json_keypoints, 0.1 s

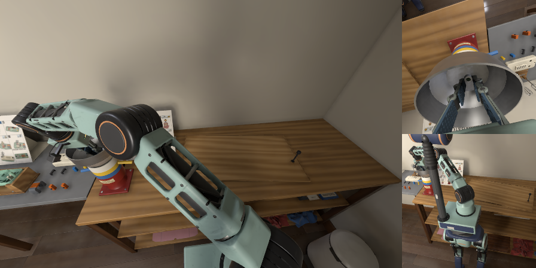R 485 551 259, 37 0 -93, -1 100 0, 22. Base. Camera 3 128 761, 74 -8 -67, -11 -99 0
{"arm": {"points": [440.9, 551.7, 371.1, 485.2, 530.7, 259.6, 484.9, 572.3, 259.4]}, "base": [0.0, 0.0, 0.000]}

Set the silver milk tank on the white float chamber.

{"arm": {"points": [440.7, 550.9, 365.0, 485.1, 541.5, 253.5, 484.9, 561.5, 253.5]}}
